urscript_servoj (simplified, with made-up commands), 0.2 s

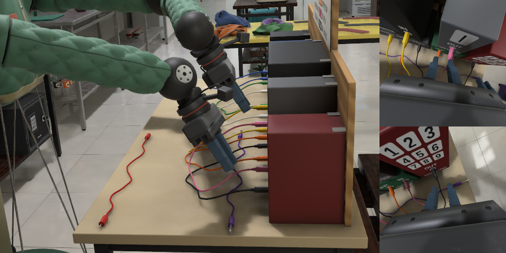R joints 106 67 -123 100 -113 49 -127, 842 -545 119, 50 -8 -86, -15 -99 0, 23. L joints 88 -11 -93 64 58 -82 84, 867 -372 193, 50 5 -86, 9 -100 0, 23. Torso joints 685. Base. Camera 946 -1605 567, -16 93 -32, 99 15 -7
right: servoj([1.8413, 1.1744, -2.1554, 1.7473, -1.9781, 0.8487, -2.2184])
right: rq_move(202)
left: servoj([1.5316, -0.1997, -1.6241, 1.1212, 1.0172, -1.4378, 1.4681])
left: rq_move(202)
set_torso([0.685])
set_base([0.000, 0.000, 0.0000])

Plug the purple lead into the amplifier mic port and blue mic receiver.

right: servoj([1.8340, 1.1630, -2.1466, 1.7479, -2.0268, 0.9121, -2.0595])
left: servoj([1.5321, -0.1573, -1.6207, 1.2181, 1.0108, -1.5519, 1.6551])
set_base([0.000, 0.000, -0.0003])
